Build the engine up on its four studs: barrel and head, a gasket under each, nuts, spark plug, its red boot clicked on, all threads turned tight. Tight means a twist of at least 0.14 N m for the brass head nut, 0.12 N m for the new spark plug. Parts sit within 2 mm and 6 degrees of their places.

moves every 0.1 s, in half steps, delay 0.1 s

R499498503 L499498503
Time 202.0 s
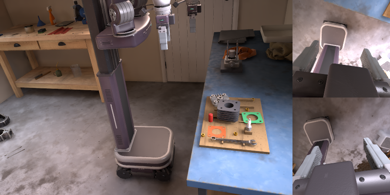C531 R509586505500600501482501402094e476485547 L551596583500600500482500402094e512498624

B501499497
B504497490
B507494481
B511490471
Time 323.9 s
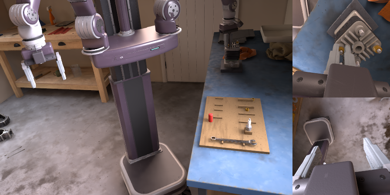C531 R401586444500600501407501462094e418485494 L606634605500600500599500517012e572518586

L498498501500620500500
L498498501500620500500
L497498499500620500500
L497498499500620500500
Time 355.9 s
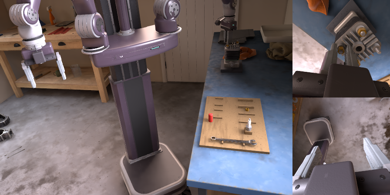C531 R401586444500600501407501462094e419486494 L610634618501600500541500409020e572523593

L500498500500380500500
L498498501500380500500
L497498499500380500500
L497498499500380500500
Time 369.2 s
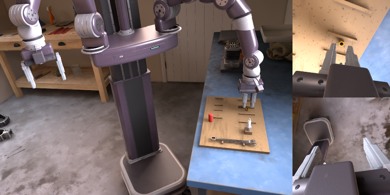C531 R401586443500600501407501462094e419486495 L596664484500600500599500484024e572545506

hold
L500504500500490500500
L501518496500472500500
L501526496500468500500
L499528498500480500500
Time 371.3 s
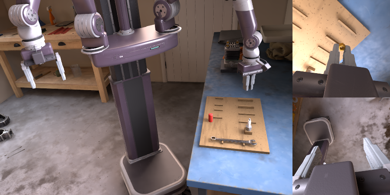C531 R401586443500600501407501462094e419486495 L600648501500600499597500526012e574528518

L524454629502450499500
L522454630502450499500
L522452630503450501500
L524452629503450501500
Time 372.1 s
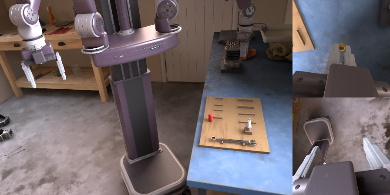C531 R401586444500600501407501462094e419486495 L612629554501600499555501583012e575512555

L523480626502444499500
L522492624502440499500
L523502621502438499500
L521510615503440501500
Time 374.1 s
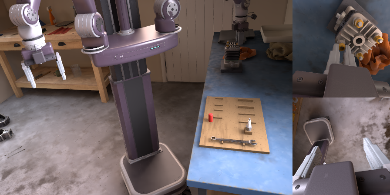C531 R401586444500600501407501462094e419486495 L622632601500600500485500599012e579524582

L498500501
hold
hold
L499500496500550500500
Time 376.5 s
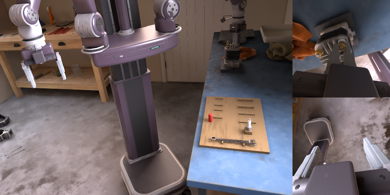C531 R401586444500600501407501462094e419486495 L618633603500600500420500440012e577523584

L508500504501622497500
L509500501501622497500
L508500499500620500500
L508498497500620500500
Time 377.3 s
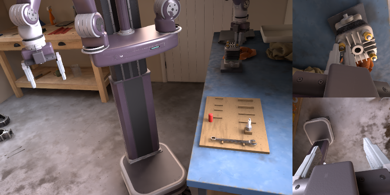C531 R401586444500600501407501462094e419486495 L621633602500600500438500578012e578525583

hold
L494498502500452500510
L493498505500404500508
L491498503500382500500
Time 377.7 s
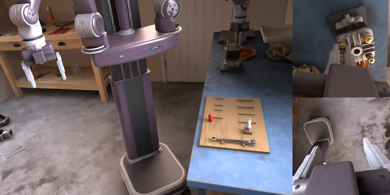C531 R401586444500600501407501462094e419486495 L621633603500600500422500562021e578525583

L489498500500380500500
L490498497500380500500
L490498497500380500500
L492498496500380500500
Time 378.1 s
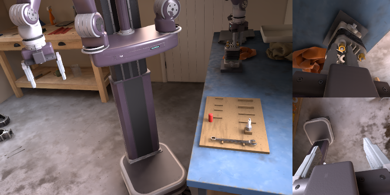C531 R401586444500600501407501462094e419486495 L619633603501600500402501480020e577524584

L494498494501380502500
L495500493501380502500
L497500492500380500500
L497498492500382500500
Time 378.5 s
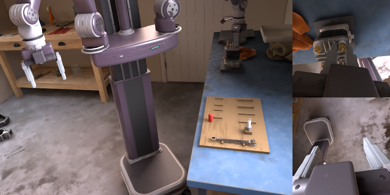C531 R401586444500600501407501462094e419486495 L619634602500600500453500412020e577523583

L498498494500382500500
L501498496500380500500
L502498495500380500500
L503498497500380500500
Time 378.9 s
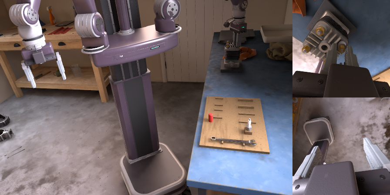C531 R401586444500600501407501462094e419486495 L619633601500600500537500407020e577523582

L502498499500380500500
L502498499500380500500
L502498499500380500500
L500498500500380500500
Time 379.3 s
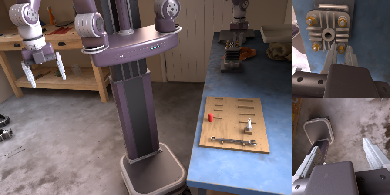C531 R401586444500600501407501462094e419486495 L620633600500600500595500468020e578523582

L501498502499380498500
L499498503502382499500
Re500502500 L498498501502382499500e505494502
L498498501500380500500
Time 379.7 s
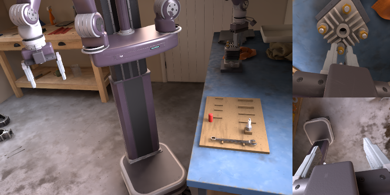C531 R401586444500600501407501462094e419486495 L620633601500600500585500552020e578524582

L498498501500396500480
L498498501500476500500
L500498500501566497500
L500498500499612498500
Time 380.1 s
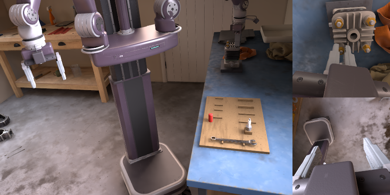C531 R401586444500600501407501462094e419487495 L620634601500600500557500582012e578523583

L500498500500620500500
L500498500500620500500
L500498500500620500500
L498498501500620500500
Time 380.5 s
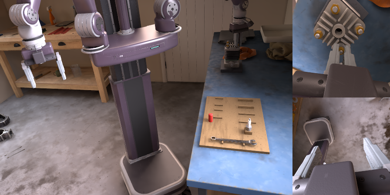C531 R401586444500600501407501462094e419487495 L620634601500600500600500509012e578523583

L498498501500620500500
L498498501500620500500
L498498501500620500500
L498498501500620500500
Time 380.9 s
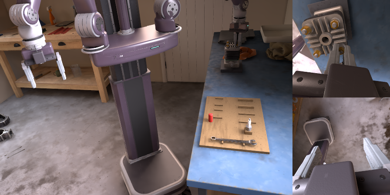C531 R401586444500600501407501462094e419487495 L620634601500600500571500430012e578523583

L498498501500620500500
L498498501500620500500
L498498501500620500500
L498498501500620500500
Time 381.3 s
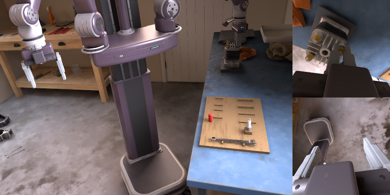C531 R401586444500600501407501462094e419487495 L620634601500600500491500400012e578523583

L498498501500620500500
L498498501500620500500
L498498501500620500500
L498498501500620500500
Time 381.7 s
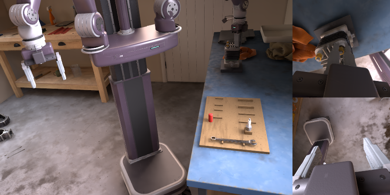C531 R401586444500600501407501462094e419487495 L620634601500600500418500443012e578523583

L499498503500620500500
L499498503500620500500
L499498503500620500500
L499498503500620500500
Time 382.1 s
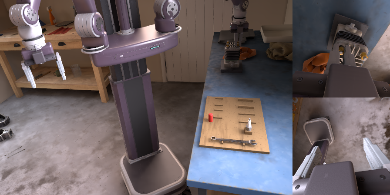C531 R401586443500600501407501462094e419487495 L620634601500600500404500526012e578524583

L499498503500612500500
L499498503499572498500
L501498502499528498500
hold
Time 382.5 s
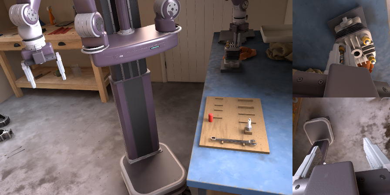C531 R401586443500600501407501462094e419487495 L620634601500600500439500579012e578524583

hold
L501498502500450500510
L501498502500402500508
L498500501500380500500
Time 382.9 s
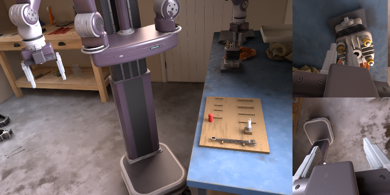C531 R401586444500600501407501462094e419487495 L620634601500600500423501564022e578524583

L497498499500380500500
L497498497500380500500
L497498499501380502500
L497498499501380502500
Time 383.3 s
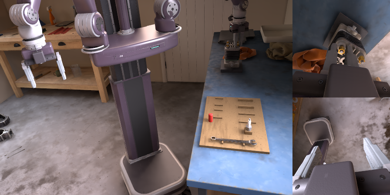C531 R401586444500600501407501462094e419487495 L620634601501600500402501481020e578523583

L497498499500382500500
L497498499500382500500
L498498501500380500500
L500498500500380500500
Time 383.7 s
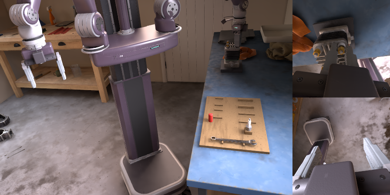C531 R401586444500600501407501462094e419487495 L620634601500600500451500413020e578523583

L499498498500380500500
L497498499500380500500
L497498499500380500500
L498498501500380500500
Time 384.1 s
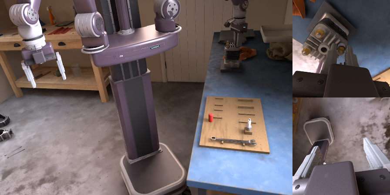C531 R401586444500600501407501462094e419487495 L620634601500600500535500406020e578524583

L500498500500380500500
L498498501500380500500
L497498499500380500500
L497498499500380500500
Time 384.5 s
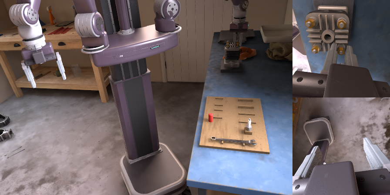C531 R401586444500600501407501462094e419487495 L620634601500600500594500467020e578524583

L499498498500382500500
L500498500500382500500
L498498501500380500500
L497498499502380499500
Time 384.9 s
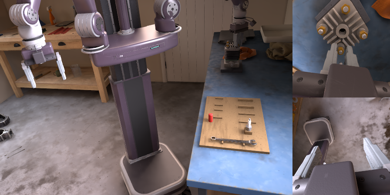C531 R401586444500600501407501462094e419487495 L620634601500600500586500551020e578524583

L497498499502396499480
L499498498500478500500
L500498500500564500500
L500498500500610500500
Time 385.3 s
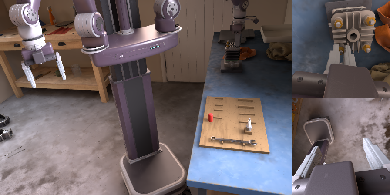C531 R401586444500600501407501462094e419487495 L620634601500600500559500581012e578524582

L500498500499620498500
L500498500499620498500
L500498500500620500500
L500498500500620500500
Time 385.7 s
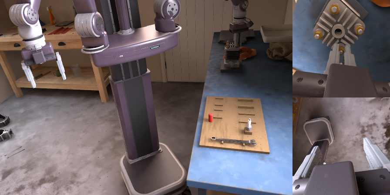C531 R401586444500600501407501462094e419487495 L620634601500600500600500508012e578524582

L498498501500620500500
L498498501500620500500
L498498501500620500500
L498498501500620500500
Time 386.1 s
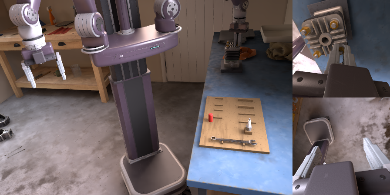C531 R401586444500600501407501462094e419487495 L620634601500600500570500429012e578524582

L498498501500620500500
L498498501500620500500
L498498501500620500500
L498498501500620500500
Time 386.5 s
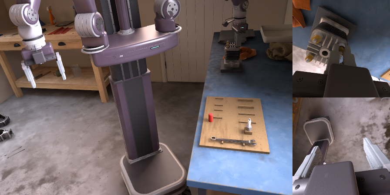C531 R401586444500600501407501462094e419487495 L620634601500600500490500400012e578524582

L498498501500618500500
L498498501500618500500
L498498501500620500500
L499498503500620500500
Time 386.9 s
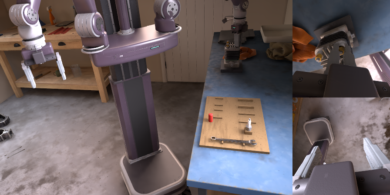C531 R401586444500600501407501462094e419487495 L620634601500600500418500443012e578524582

L499498503500620500500
L499498503500620500500
L499498503500620500500
L499498503500620500500
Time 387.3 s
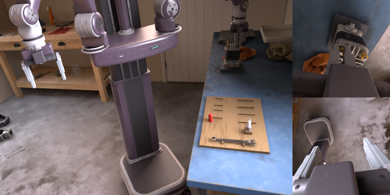C531 R401586443500600501407501462094e419487495 L620634601500600500404500527012e578524582

L499498503500612500500
L499498503499570498500
L501498502499526498500
L501498502500504500500
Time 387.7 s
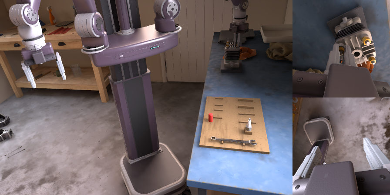C531 R401586443500600501407501462094e419487495 L620634601500600500439500579012e578524582

hold
hold
L501498502502452499510
L501498502502402499508
L498498501500380500500
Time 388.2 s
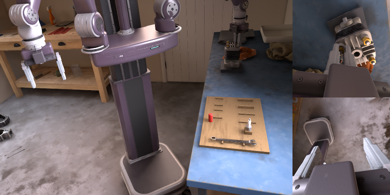C531 R401586444500600501407501462094e419487495 L620634601500600500430500572021e578524582

L497498499500380500500
L497498499500380500500
L497498499500380500500
L497498499500380500500
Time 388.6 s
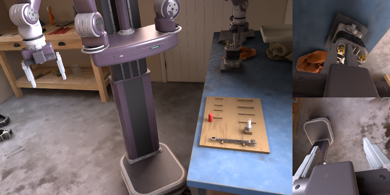C531 R401586444500600501407501462094e419487495 L620634601500600500400500493020e578524582

L497498499500380500500
L500498500500380500500
Re500502500 L500498500500380500500e505496502
L497498499500382500500
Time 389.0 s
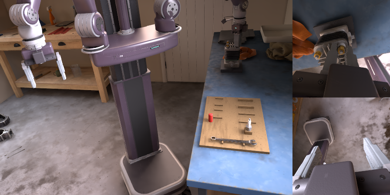C531 R401586444500600501407501462094e419487495 L620634601501600500442500419020e578524582

L497498499500382500500
L497498499500380500500
L500498500500380500500
L498498501500380500500
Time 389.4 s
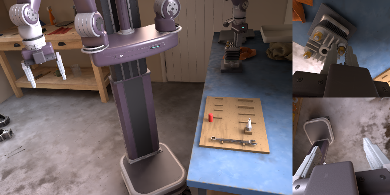C531 R401586444500600501407501462094e419487495 L620634601500600500525500403020e578523583

L497498499500380500500
L497498499500380500500
L497498499500380500500
L497498499500380500500
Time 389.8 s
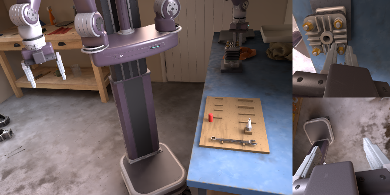C531 R401586444500600501407501462094e419487495 L620634601500600500590500457020e578524583

L499498498500380500500
L500498500500382500500
L498498501502382499500
L498498501502380499500
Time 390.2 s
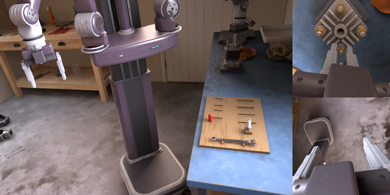C531 R401586444500600501407501462094e419487495 L620634601500600500591500541020e578524583

L497498499499396498480
L497498499499476498500
L500498500500564500500
L500498500500612500500
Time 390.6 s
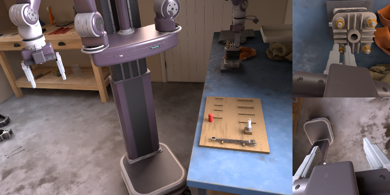C531 R401586444500600501407501462094e419487495 L619634601501600500552500585012e578524583

L500498500500620500500
L500498500500620500500
L500498500500620500500
L500498500500620500500
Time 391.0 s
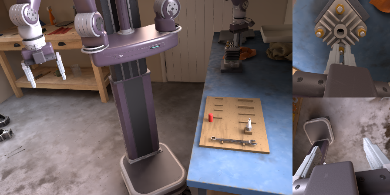C531 R401586444500600501407501462094e419487495 L620634601500600500598500519012e578524583

L500498500500620500500
L498498501500620500500
L498498501499620498500
L498498501500620500500
